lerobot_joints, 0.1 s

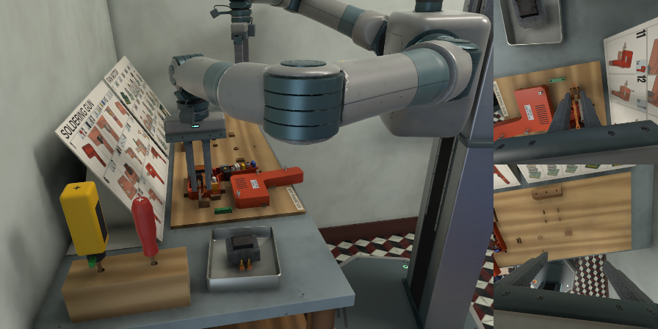R joints 113 42 -96 108 -71 93 -114, 556 -205 220, 0 0 -100, 0 -100 0, 128. L joints 95 52 -95 106 -87 88 -21, 586 306 69, -1 0 -100, 96 27 -1, 22. Torso joints 624. Base. Camera 367 1041 475, 13 -89 -43, -99 -13 -3
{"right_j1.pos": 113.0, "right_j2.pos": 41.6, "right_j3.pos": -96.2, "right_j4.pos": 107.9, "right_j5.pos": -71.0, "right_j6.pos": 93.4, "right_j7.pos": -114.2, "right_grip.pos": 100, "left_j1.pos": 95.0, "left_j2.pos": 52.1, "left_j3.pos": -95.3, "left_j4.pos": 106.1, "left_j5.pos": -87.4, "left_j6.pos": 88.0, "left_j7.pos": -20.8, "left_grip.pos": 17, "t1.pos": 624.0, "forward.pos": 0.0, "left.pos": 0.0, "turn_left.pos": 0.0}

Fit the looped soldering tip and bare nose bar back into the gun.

{"right_j1.pos": 113.0, "right_j2.pos": 41.6, "right_j3.pos": -96.2, "right_j4.pos": 107.9, "right_j5.pos": -71.0, "right_j6.pos": 93.4, "right_j7.pos": -114.2, "right_grip.pos": 100, "left_j1.pos": 94.7, "left_j2.pos": 52.3, "left_j3.pos": -95.4, "left_j4.pos": 106.2, "left_j5.pos": -87.5, "left_j6.pos": 87.8, "left_j7.pos": -20.3, "left_grip.pos": 9, "t1.pos": 624.0, "forward.pos": 0.1, "left.pos": -0.1, "turn_left.pos": 0.0}
